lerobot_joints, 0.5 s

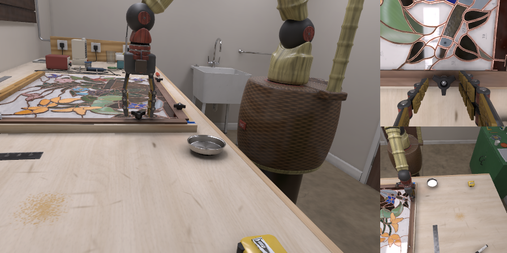R joints -11 26 33 80 0 41 -82, 639 119 968, 0 0 -100, -100 -5 0, 63. Torso joints 324. Camera 701 966 1209, -26 -91 -32, -97 24 9
{"j1.pos": -10.9, "j2.pos": 26.3, "j3.pos": 32.6, "j4.pos": 80.2, "j5.pos": 0.2, "j6.pos": 40.6, "j7.pos": -82.2, "grip.pos": 48, "t1.pos": 323.8}

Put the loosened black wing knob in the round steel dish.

{"j1.pos": -10.6, "j2.pos": 26.6, "j3.pos": 32.4, "j4.pos": 79.8, "j5.pos": 0.2, "j6.pos": 40.9, "j7.pos": -48.4, "grip.pos": 48, "t1.pos": 323.8}
